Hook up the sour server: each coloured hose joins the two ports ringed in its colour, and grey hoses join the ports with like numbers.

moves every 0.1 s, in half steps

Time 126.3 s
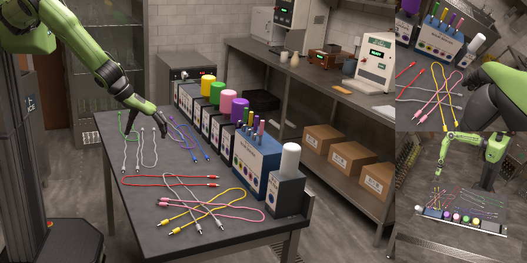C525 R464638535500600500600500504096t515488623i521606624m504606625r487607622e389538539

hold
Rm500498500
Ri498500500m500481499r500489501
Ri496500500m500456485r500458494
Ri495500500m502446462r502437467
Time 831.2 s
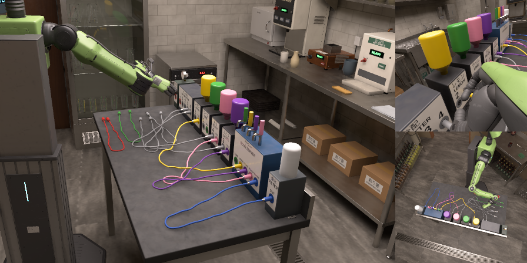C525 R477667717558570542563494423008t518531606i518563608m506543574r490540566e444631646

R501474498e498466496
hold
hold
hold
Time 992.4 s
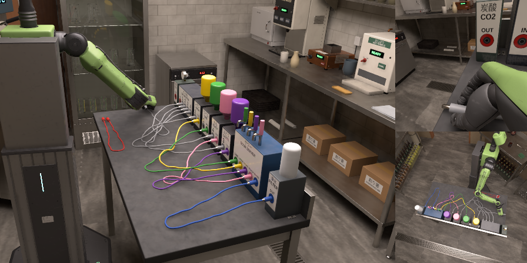C525 R433711771474579556591500542007t516531624i516562626m506544574r490540566e436657663

Rt499504500i500494500
Rt499504500i500494500
Rt500503499i501495498
Rt501510497i502489496m500500498r500501498
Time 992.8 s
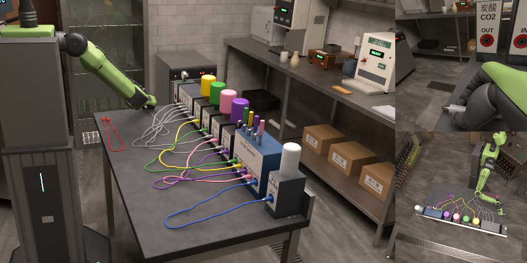C525 R433711771474579556591500542005t516532625i516559626m506544575r490540566e436657663

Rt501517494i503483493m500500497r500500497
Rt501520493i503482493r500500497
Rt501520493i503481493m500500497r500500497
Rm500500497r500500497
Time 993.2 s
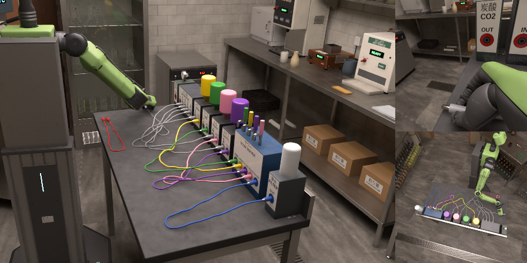C525 R433711771474579556591500542003t516533624i516558626m506544571r490540562e436657663

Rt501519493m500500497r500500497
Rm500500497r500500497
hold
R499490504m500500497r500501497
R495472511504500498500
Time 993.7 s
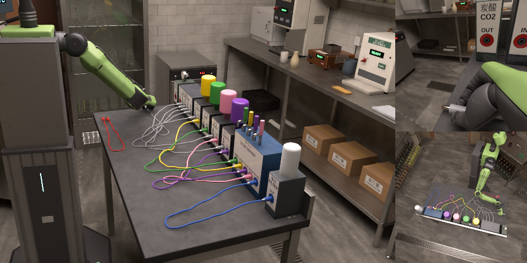C525 R433710772474579556591500541003t516533624i516558626m506544567r490541558e437656663

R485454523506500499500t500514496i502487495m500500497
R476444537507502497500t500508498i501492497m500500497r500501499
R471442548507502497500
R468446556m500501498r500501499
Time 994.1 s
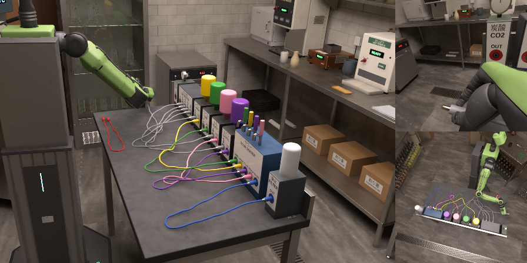C525 R429699779476577560591497541004t515533624i516558625m506545564r490542556e435657668

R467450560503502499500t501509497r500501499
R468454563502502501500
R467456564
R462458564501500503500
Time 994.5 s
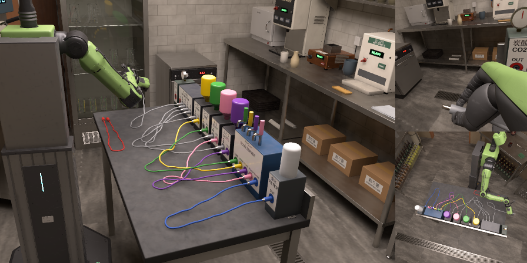C525 R422689793477576561592497540004t515533624i516558625m506546563r490543555e425661681

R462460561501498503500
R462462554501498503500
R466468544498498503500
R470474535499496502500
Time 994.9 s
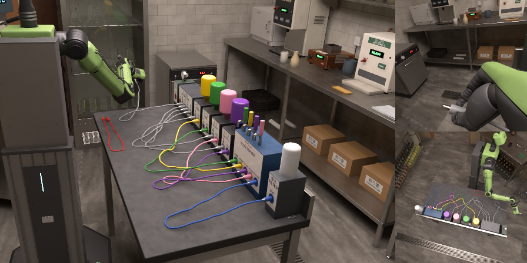C525 R413681805474576560591499541004t515533624i516558625m506546563r490543555e415661694

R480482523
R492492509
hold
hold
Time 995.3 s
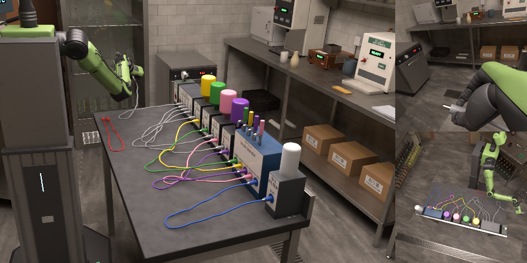C525 R411678808472576559591500542004t515533624i516558625m506546563r490543555e412661697

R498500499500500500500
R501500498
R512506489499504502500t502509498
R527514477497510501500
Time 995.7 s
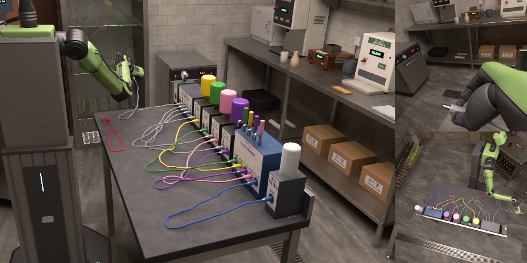C525 R413679806473576560592500540004t516533624i516558625m506546563r490543555e413661696

R539520466496512499500
R546524459496514499500
R549526455496516499500
R548528453496516499500
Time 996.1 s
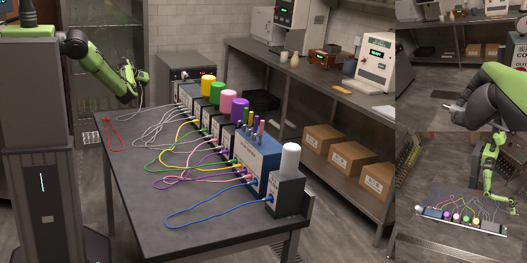C525 R423685797480578559595502530004t516533624i516558625m506546563r490543555e420661689

R548528453496516499500
R550528454494516498500
R547530454496516499500
R547534454496514499500
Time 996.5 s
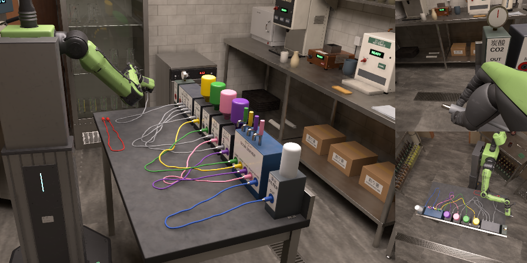C525 R434692787488580559598502518004t516533624i516558625m506546563r490543555e428659682

R546536456496514499500
R545538458496512499500
R544542459497512501500
R543542461497512501500
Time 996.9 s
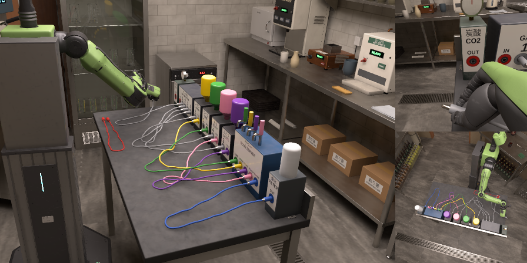C525 R444701778493581558600502509004t516533624i516558625m506546563r490543555e433657675

R537538467496508499500
R529536471496506499500
R519530482497504501500
R509524489497502501500
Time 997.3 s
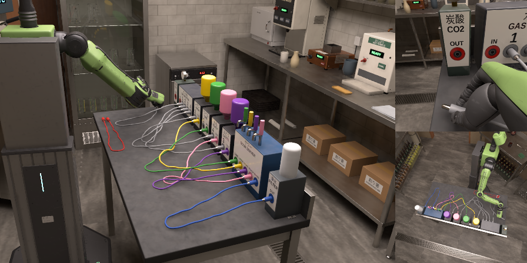C525 R450708772495583556600503505004t516533624i516558625m506546563r490543555e435656671

R503514495
hold
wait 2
Rt501505499i501496499
Rt499500500i500499500
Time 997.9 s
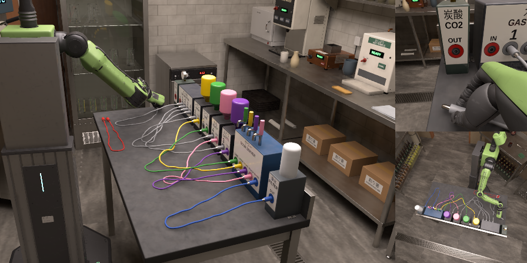C525 R450709772495583556600503505004t516533624i516558626m506546563r490543555e435657671

Rt500499500i500501500
Rt500497500i499503500
Rt500496500i499504500
Rt500494500i499508500m500500502r500499503
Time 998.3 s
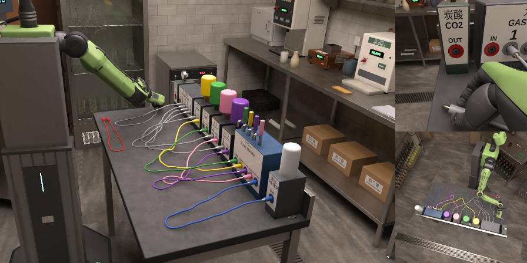C525 R450709772495583556600503505009t516530625i515561626m506546563r490543555e435657671

Rt500496500m500498506r500498506
Rm500499504r500498508
Rm500499506
Rt499500500m500501504r500499504
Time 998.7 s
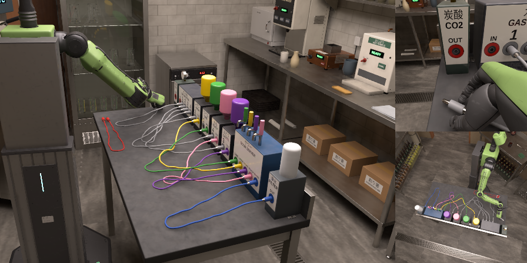C525 R450709772495583556600503505015t516526624i515568626m506544568r490541563e435657671

R500504500m500501504
R499508497500498500500m500500502r500500502
R498508496m500500502
R499504497498500499500
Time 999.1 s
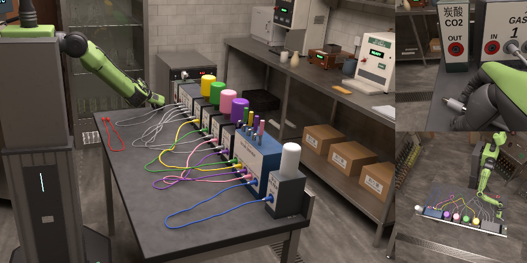C525 R450710771494583555600503506015t515526625i515568626m506544572r490540566e435657670

Rm500500502
hold
hold
R506502506
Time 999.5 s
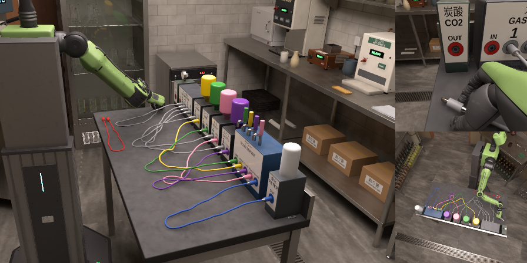C525 R450710771495583555600503505015t515526625i515567626m506544574r490540566e434657671

R511502512i500500499
R508502510
hold
hold
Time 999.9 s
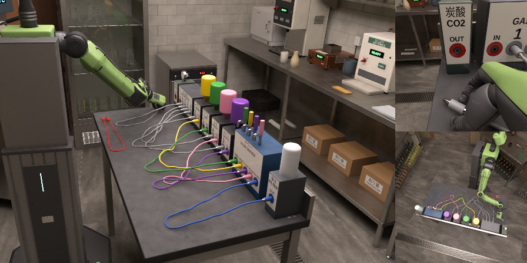C525 R451711773495583555600503505015t515526624i515567625m506544574r490540566e434657672

Ri500501501
Rm500499500
hold
hold
Ri499502500
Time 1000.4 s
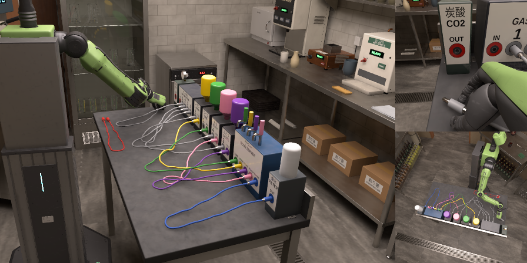C525 R451710773495583555600503505014t515526624i516567625m506543574r490540566e434657672

R503502502
R508502506
R508502506
R504500505500500500500
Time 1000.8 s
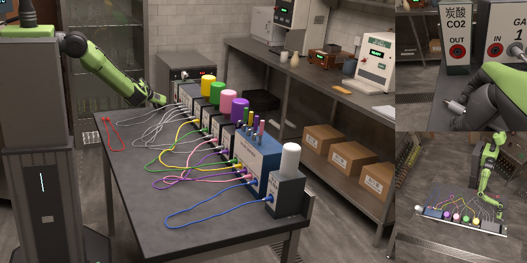C525 R452710774495583555600502505014t515526625i515567625m506543574r490540566e434657673

Ri499503501
R502502501
hold
Rt500506500i500495500
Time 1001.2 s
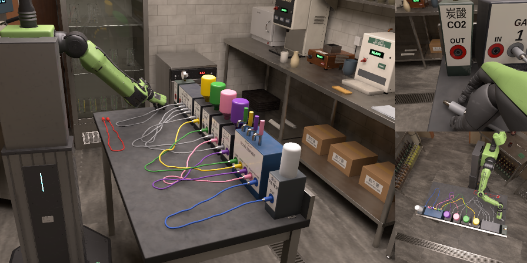C525 R453710774495583555600502505014t515526624i515567626m506543574r490540566e434657673

hold
Rt500505500i500494500
Rt500505500i501494500
Rt500505500i501494500
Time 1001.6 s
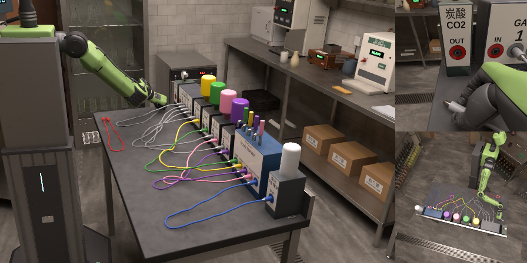C525 R453710774495583555600502505005t515532625i516562626m506543574r490540566e434657673

Rt500501500i500496500
R499502502t501507497i501491497m500500499r500500499
Rt501514495i502484494m500500497r500500497
Rt502520493i503480492
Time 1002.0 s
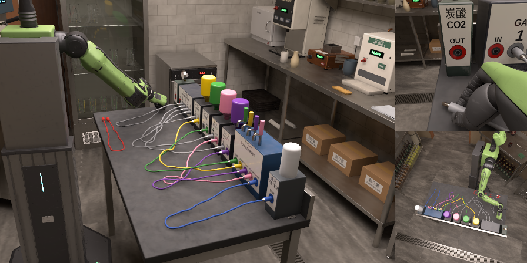C525 R453710774495583555600502505003t515533624i516559626m506543572r490540564e434657673

Rt502518494i503484494m500500497r500500497
Rt502519493i503483493m500500497r500500497
Rt502516494i503485494m500500497
Rt501510497i501491497m500500497r500500497
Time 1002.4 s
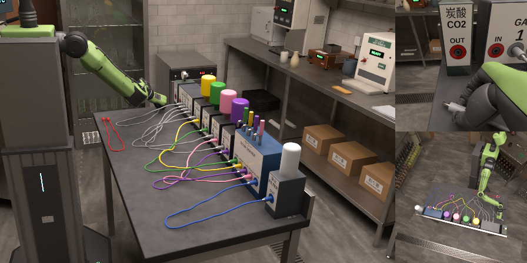C525 R453711774495583555600502505003t515534624i516559625m507544569r490540561e434657673

Rt501508498i501492498m500500497
Rt501509497i501491497m500500497r500501497
R496488499501500498500t502512496i502488496m500500497
R488464497502502497500t502511497i502490497m500500497r500501498
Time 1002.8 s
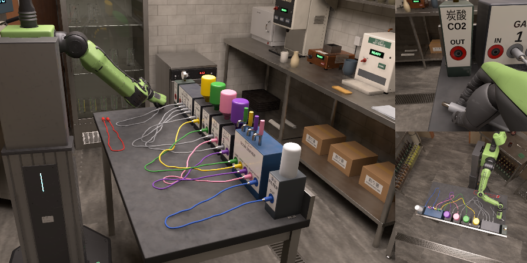C525 R452709774496583555600502505003t515533624i516559626m507544565r490541557e434657673

R479438496503502495500t501509498i501492498m500501498r500501498
R471420493503502492500
R468412491503504492500i501491497m500501499r500501499
R467412488504504491500t502511497i502488496
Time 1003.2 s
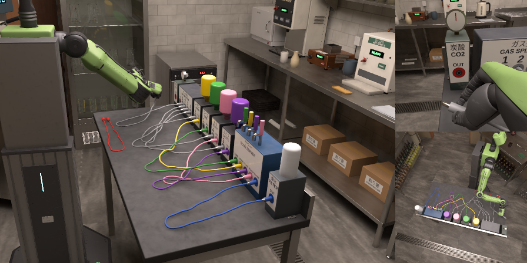C525 R446691772502582558600496502004t514533624i516560626m507545563r490543556e439652672

R469420485503502492500t502513496i502487495
R472430484503502492500t503515495i502486495
R482452488t503517494i503484494
R492478494501502498500t503515495i502486495
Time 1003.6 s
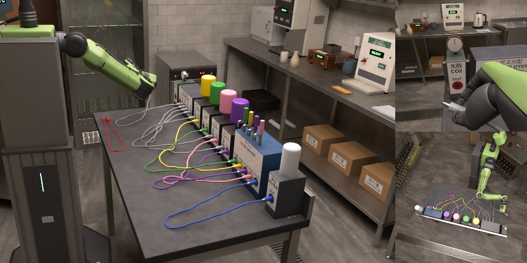C525 R442678769507580559600491501003t515534624i516559625m507545563r490543556e442648673

Rt503513496i502488496
R499500502t502508498i501493498
hold
Ri501492497
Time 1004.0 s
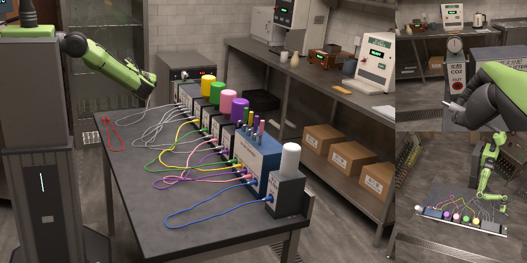C525 R442678769507580559600491500004t515533624i516560626m507545563r490543556e442648673

hold
hold
hold
B492500491
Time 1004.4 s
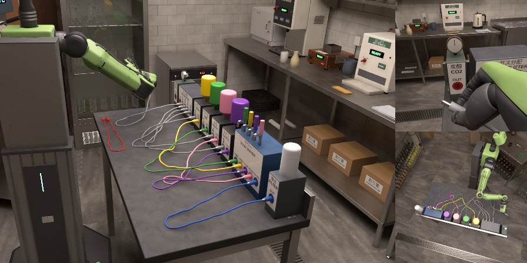C525 R442678769507580559600491500004t515533624i516559625m507545563r490543556e442648673

B478500475
R503498492 B463502454
B452503439
R504496486i501493498 B447504434
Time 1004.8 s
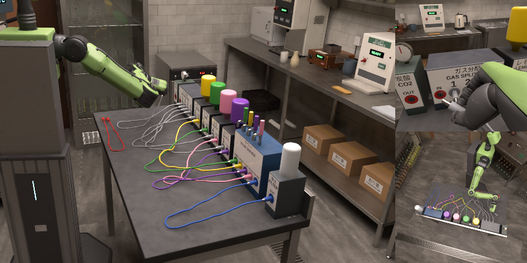C525 R459678744513581558599491490004t516533624i516559625m507545563r490543556e449648647

Rt501509497 B447504437
Ri501492498 B455503446
R496500507t499505498i501494498 B467502461
R498502506t498495502i499504502m500499509r500498508 B500500500
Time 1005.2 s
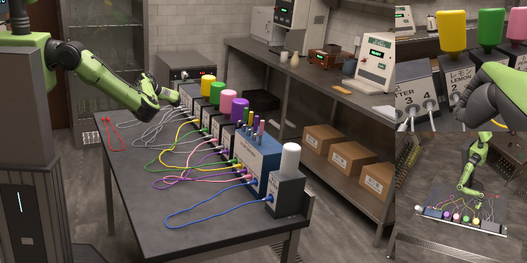C525 R480677700523580556596491473000t516541622i517553624m507545563r490543556e454647610

Rt499497502i500501502m499499512r500497511
Rt499499502
Rt500502501i501496500
Rt500504501i500496500m500500501
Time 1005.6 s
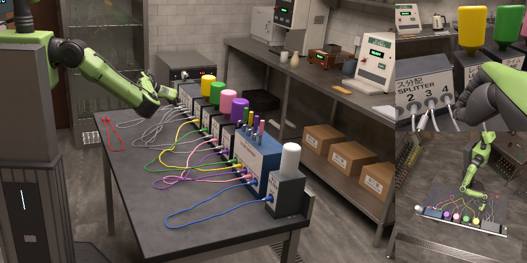C525 R476679712521581555597491477000t515539625i517553626m506544574r490540566e454648616

Rt500505500
Rt500506498i500494498m500500499r500500499
Rt501511496i502488496m500500497r500500497
Rt502514495i503485495
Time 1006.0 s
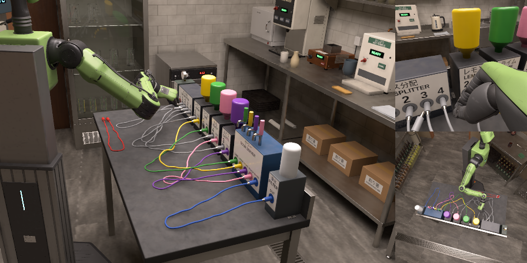C525 R477678710521581555597491477000t515541624i517551626m506544572r490540564e454647616

Rt501514495m500500497r500500497
Rt501513495m500500497r500500497
Rt501511496i500489496m500500497r500500497
Rm501500497r500500497
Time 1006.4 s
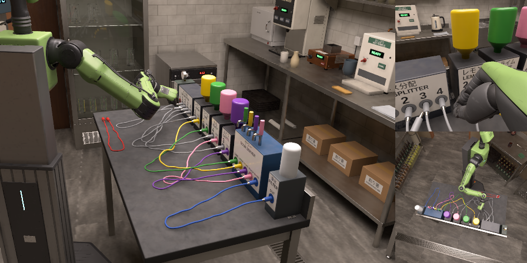C525 R477678709521580556597491476000t515541624i518551626m506544569r490540561e454647616

Rt501510496i500490496m501500497r500500497
Rt501508496i501492497m500500497r500501498
Rt500502499i499500500r500502499
Rm500500502r500501502
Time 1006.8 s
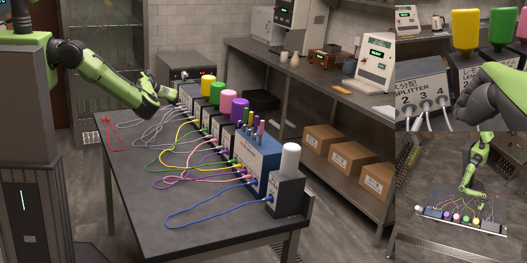C525 R477678709521580556597491476000t515539624i518550625m506544566r490541558e454647616

Ri500502500m500500504r500500504
Rt500506498i501498499
Rt500500499i500505501m500500502
Rt499483503i498522504m500500502
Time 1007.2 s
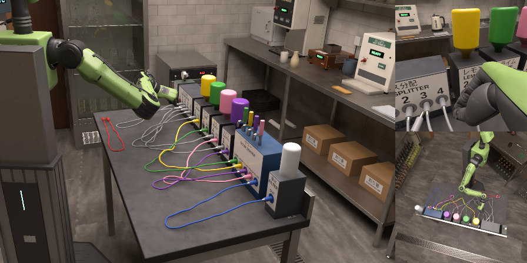C525 R477678710521580556597491476000t514538624i518552626m506544570r490541562e454647616

Rt499468503i498543502m500500503r500500502
Rt501456499i499545499m500500504r500499503
Rt501464496i499535495r500499503
Rt501477495i500518495
